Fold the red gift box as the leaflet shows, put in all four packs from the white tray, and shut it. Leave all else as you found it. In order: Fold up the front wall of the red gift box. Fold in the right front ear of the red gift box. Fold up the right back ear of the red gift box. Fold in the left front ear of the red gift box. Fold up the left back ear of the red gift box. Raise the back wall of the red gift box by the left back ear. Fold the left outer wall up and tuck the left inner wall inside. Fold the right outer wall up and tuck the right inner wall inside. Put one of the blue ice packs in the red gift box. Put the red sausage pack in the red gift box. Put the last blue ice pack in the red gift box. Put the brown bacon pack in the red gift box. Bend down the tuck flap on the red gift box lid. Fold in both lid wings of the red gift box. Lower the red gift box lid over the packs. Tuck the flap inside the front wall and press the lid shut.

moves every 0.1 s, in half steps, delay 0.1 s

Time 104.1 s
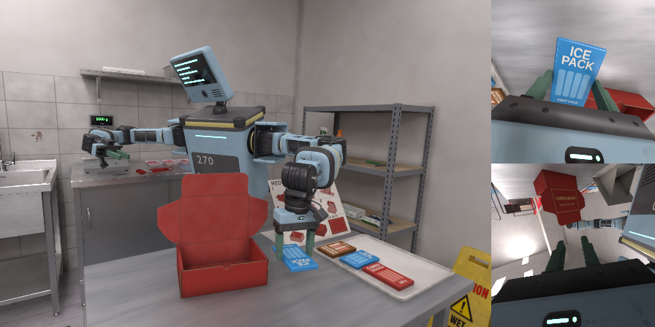C509 R378543532586520453547504588031e335528635 L535590424500600500404500471075e574526489

L425502522
L403502528
L387504533
L379502535e445496471
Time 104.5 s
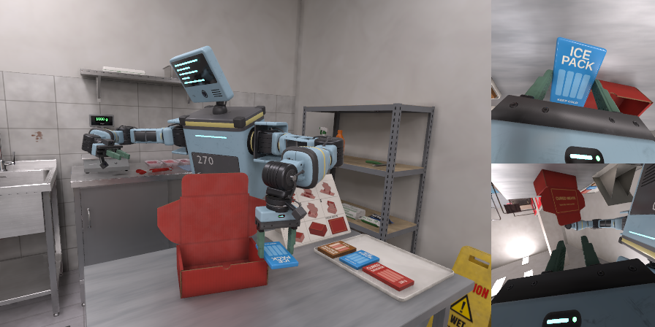C509 R378543532586520453547504588031e335528635 L521590428500600500404500471075e569526487

L377502537e435494468
L379502537e429498470
L385504535e427502474
L395504531e429502478
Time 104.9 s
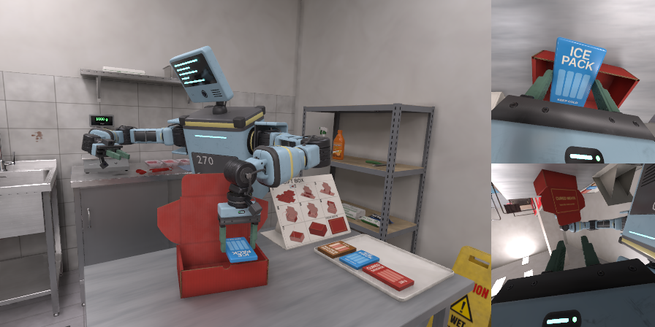C509 R378543532586520453547504588031e335528635 L492591437500600500404500471075e552526479

L417502524
L442502519
L470500509
L490500504
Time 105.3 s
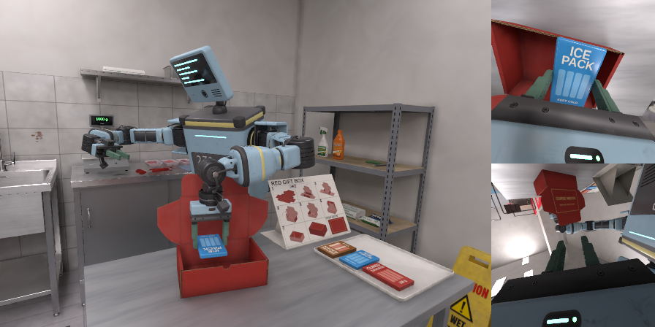C509 R378543532586520453547504588031e335528635 L476592441500600500404500471075e543526477

hold
hold
L494514508
L488534518
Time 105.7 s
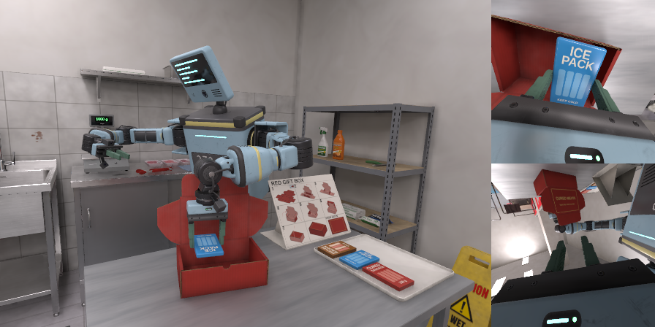C509 R378543532586520453547504588031e335528635 L475592442500600500404500471075e542527477

L488562518
L490580512500500500500
L496588506e484536500
L498578502e486530500
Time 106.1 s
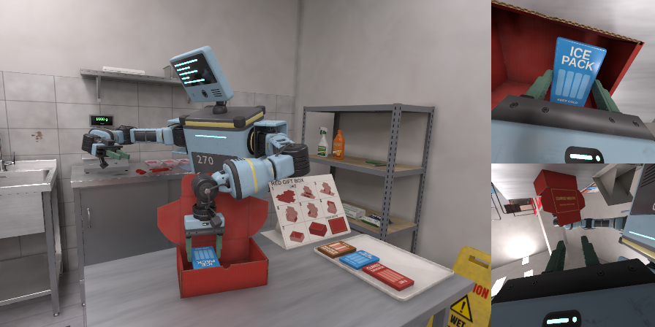C509 R378543532586520453548504588031e335528635 L472606445500600500404500471075e540532477

L500562502e488526502
L500542500500500500512
L500520498
hold
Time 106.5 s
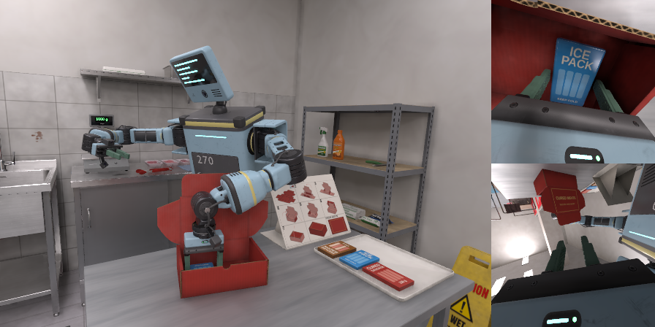C509 R378543532586520453548504588031e335528635 L472618445500600500404500471087e537538477

hold
hold
hold
L502478500
L502452498
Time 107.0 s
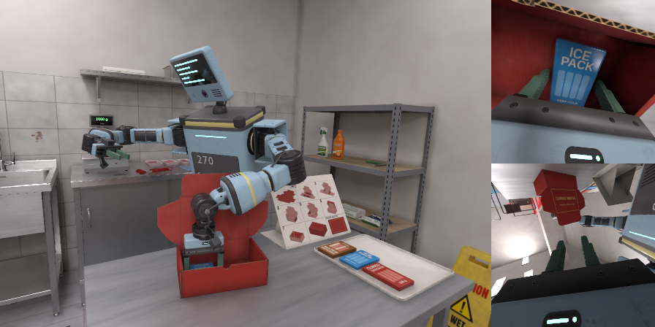C509 R378543532586520453547504588031e335528635 L472618445500600500404500471087e537538477

L500422496
L502404496
L514392496e526448501
L534396497e540448505
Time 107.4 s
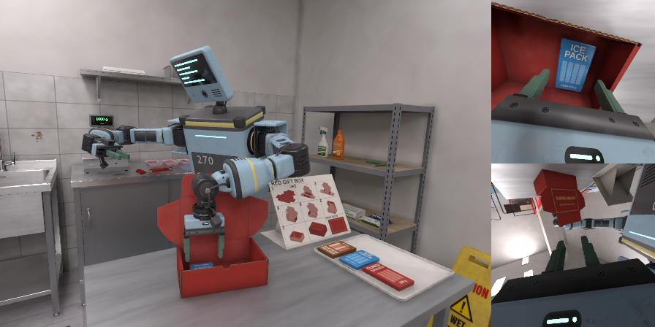C509 R378543532586520453547504588031e335528635 L473601444500600500404500471087e540532477

L576432500500498500500e574466516
L618476505e605488531
L642500506500496500500e621498545
L644502506e613500553
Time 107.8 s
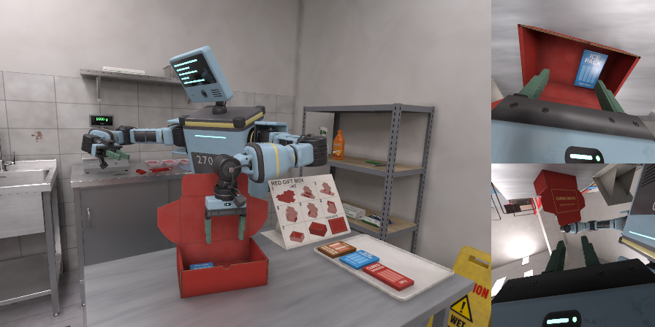C509 R378543532586520453547504588031e335528635 L492589445500600500405500470087e555525480

L642502508502498500500e603502559
L640502508502498498500
L640504508500496498500
L642506508500496500500
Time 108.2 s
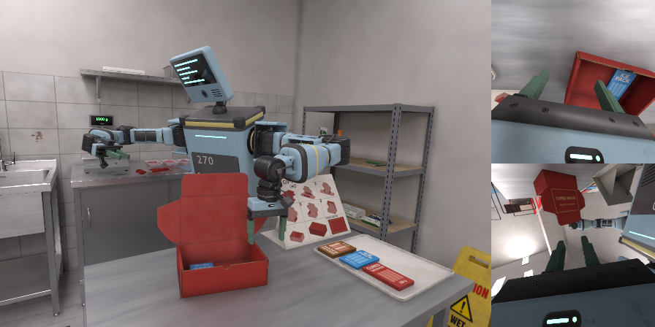C509 R378543532586520453548504588031e335528635 L522590446500600500405500468087e578525493

L640510506500496500500
L640514506500494500500
L640520506500490498500
L638522508500490498500
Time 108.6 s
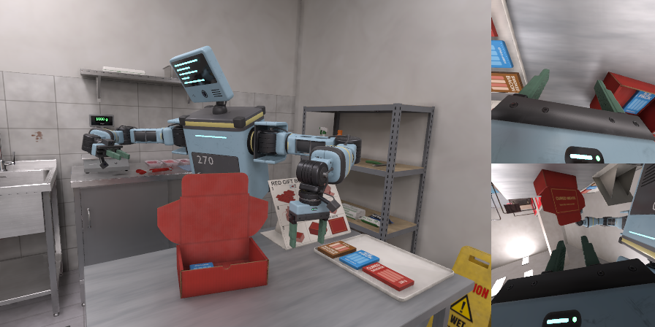C509 R378543532586520453547504588031e335528635 L553592448500600500407500464087e594526509

L638524506500490500500
L638526506500490500500
L638526506500490500500e521504537
L636526505500490498500e515508528
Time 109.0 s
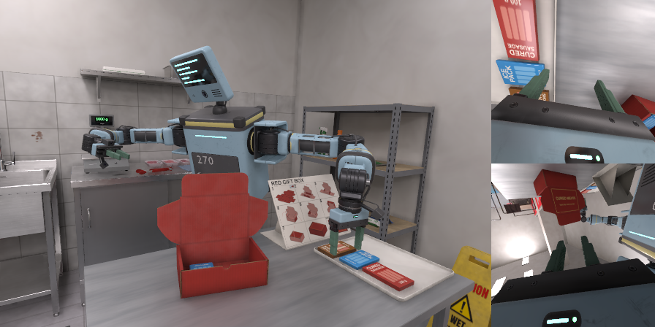C509 R378543532586520453548504588031e335528635 L582597450500600500410500457087e602526520

L626524505498490498500
L614520505498490500500
L592518504500492500500
L566512502
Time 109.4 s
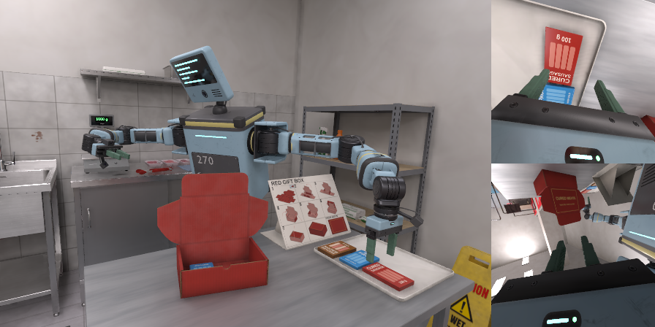C509 R378543532586520453548504588031e335528635 L609602451499600500413500450087e604527525

L534506499500498498500
L510502500
hold
hold
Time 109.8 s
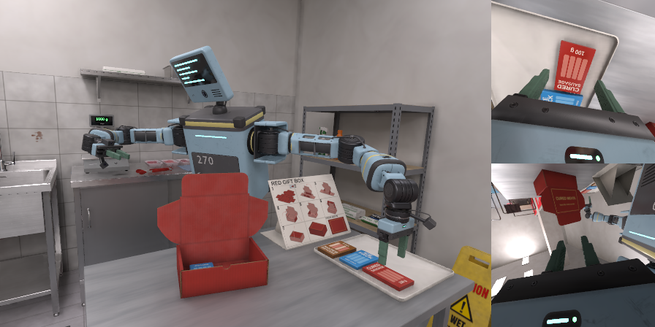C509 R378543532586520453547504588031e335528635 L615604451500600500414500449087e603527523

L498516504
L496534508500502500500
L494548508
L494552506
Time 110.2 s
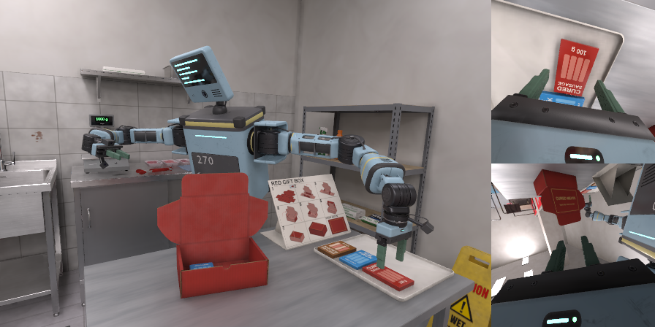C509 R378543532586520453547504588031e335528635 L615608452500600500414500450087e603527523

L498548502
L500538500
L500520500
hold
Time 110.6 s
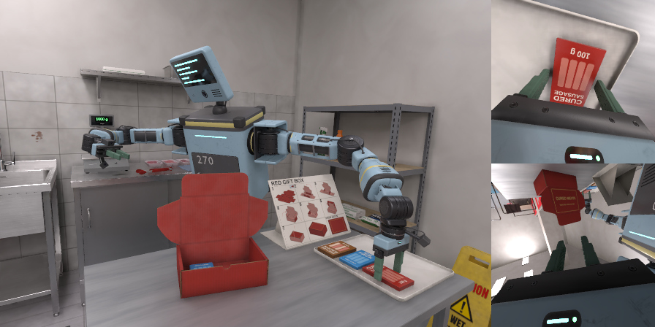C509 R378543532586520453547504588031e335528635 L614618453500600500413500450087e601528520

L500500500
L500500500500500500484
hold
hold
hold
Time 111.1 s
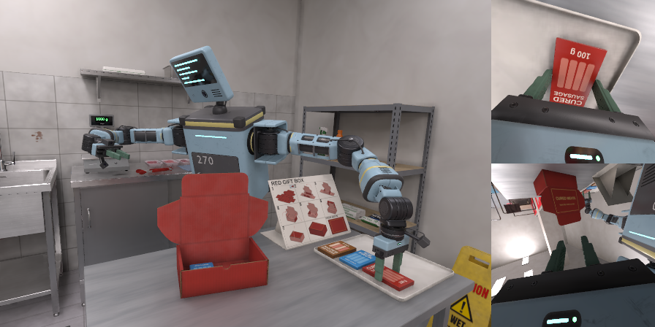C509 R378543532586520453547504588031e335528635 L614618453500600500413500450075e601528520

hold
L500500500500500500497
L500500500500500500497
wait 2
L500480500
L496460500
L476440499500502500500
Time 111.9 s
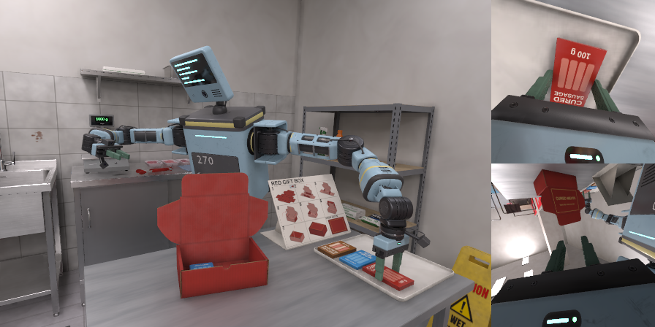C509 R378543532586520453547504588031e335528635 L614616453500600500413500450073e601528520

L450430497500504500500
L408440494500506500500e509500520
L374458493500510500500
L358466490500510500500
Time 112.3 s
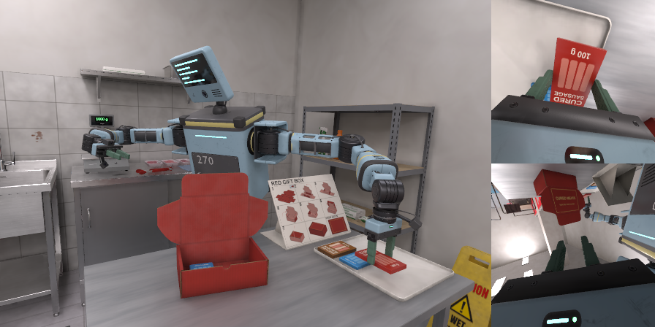C509 R378543532586520453547504588031e335528635 L603604452500600500412500452073e604526525

L356468492502510500500
L354468492502510502500
L354470492500510502500
L354472492500512500500
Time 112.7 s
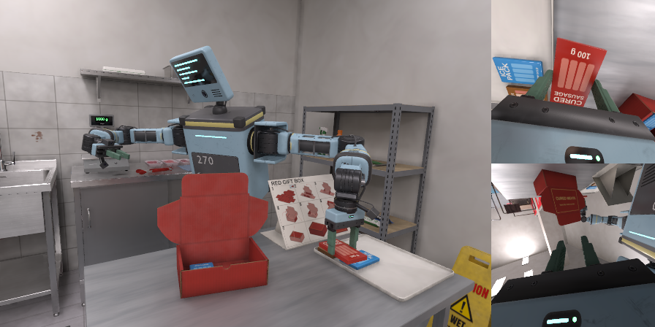C509 R378543532586520453547504588031e335528635 L572596450500600500409500459073e601526519

L354474494500512500500
L354480494502508502500
L352488496502506502500e434494422
L352498500500506500500e424492422
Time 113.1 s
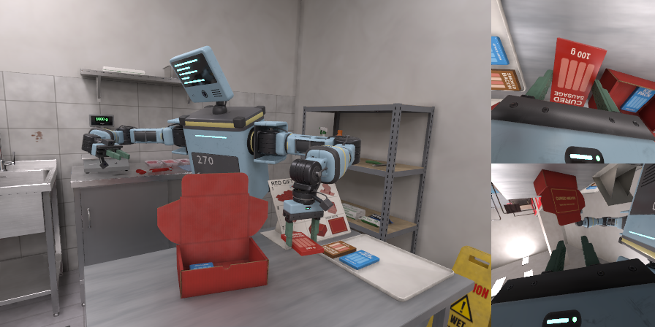C509 R378543532586520453547504588031e335528635 L541591448500600500406500466073e591526505

L352500500e414496424
L370506503500504500500e418500436
L386504501
L414504502500502502500
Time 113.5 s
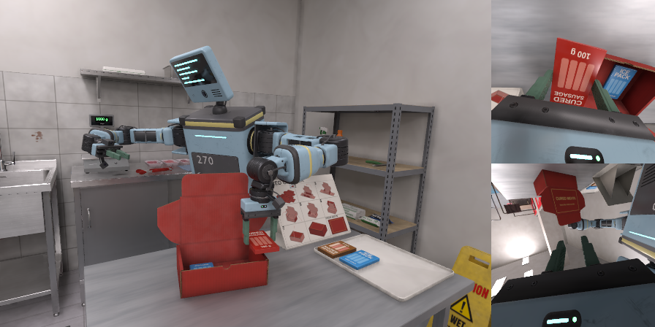C509 R378543532586520453547504588031e335528635 L510591448501600500405501469073e574525489

L440502500500502502500
L470502501
L490500500
hold
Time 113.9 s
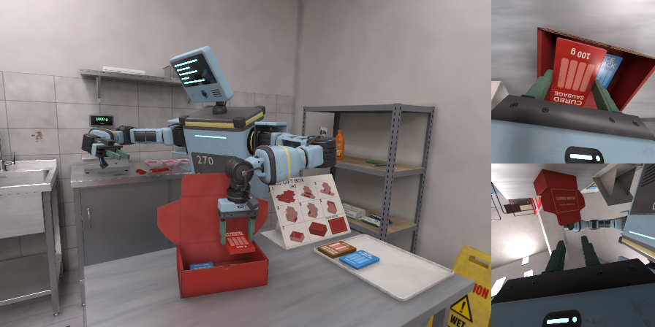C509 R378543532586520453547504588031e335528635 L496592449500600500404500470073e564526483

hold
L500514510
L497534520
L497562520
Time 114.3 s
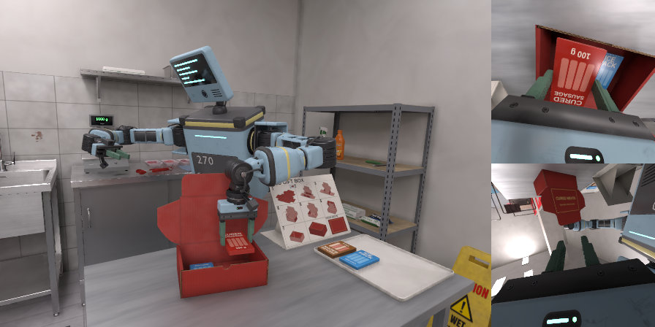C509 R378543532586520453547504588031e335528635 L496594450500600500404500470073e564526483

L500582512
L500588506e486526496
L500580502
L500560500
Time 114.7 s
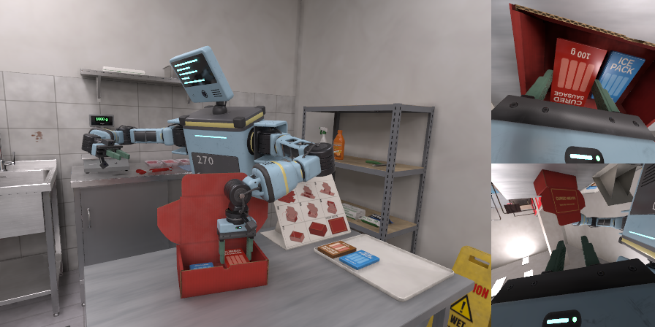C509 R378543532586520453547504588031e335528635 L496611452500600500404500471073e562532483

L500542502500500500514
L500518500
L500504500
hold
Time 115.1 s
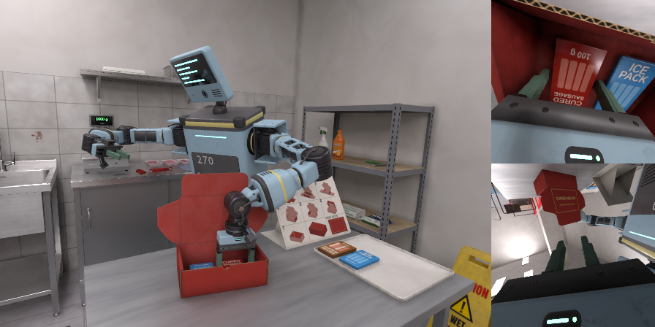C509 R378543532586520453547504588031e335528635 L496618452500600500404500471087e560536483

hold
hold
L502480498
L502454498
L500424496
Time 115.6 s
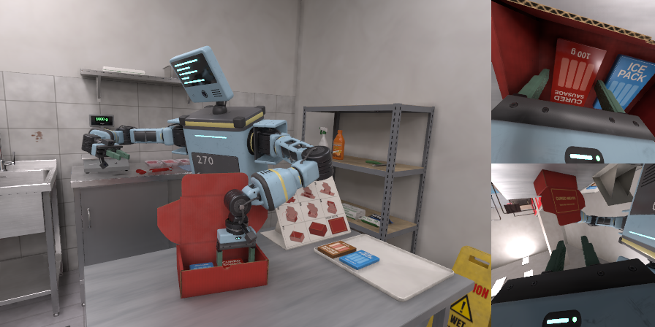C509 R378543532586520453547504588031e335528635 L496615452500600500404500470087e561535483

L502406496
L510392496e524456509
L528396501500496500500e534458515
L572432512500484500500e565474538
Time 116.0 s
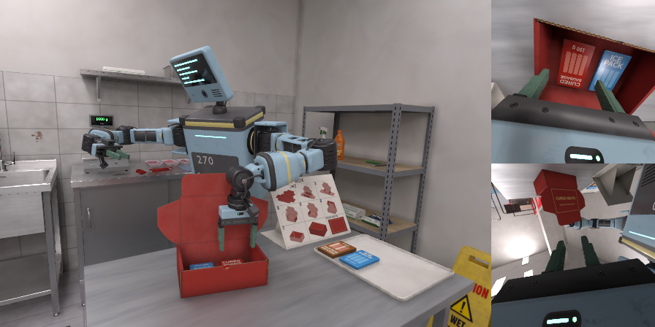C509 R378543532586520453547504588031e335528635 L497595451500600499405500470087e565528484

L615476523502472500500
L637498528502466500500
L637506530502466498500
L635506529500464498500
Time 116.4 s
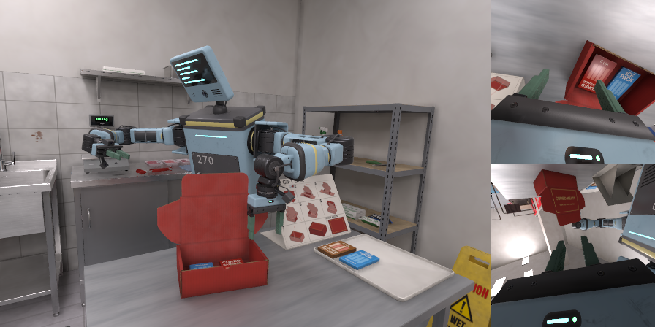C509 R378543532586520453547504588031e335528635 L522589456500600500413500451087e582525496

L635512531500456498500
L633518533500438500500
L631522533500420500500e559506602
L633524535500412498500e547508601
